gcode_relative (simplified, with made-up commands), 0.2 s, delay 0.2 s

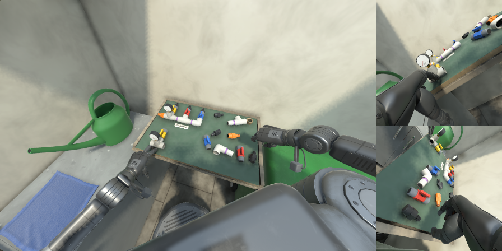R 244 -456 98, 23 -30 -93, 80 60 0, 20, tips 15 22 124, 15 71 125, 6 43 74, -10 40 66, -21 39 59. L 376 51 18, 35 -24 -90, -74 52 -43, 96, tips 15 12 123, 23 -106 124, 6 -106 125, -10 -40 66, -22 -39 60. Base. Head -20 49. Camera 62 -29 600, 61 -23 -76, -35 -94 0

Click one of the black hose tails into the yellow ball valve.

T1 G91 G1 X-4.9 Y4.8 Z-6.8 A0.0 B-0.1 C0.5 S20.2
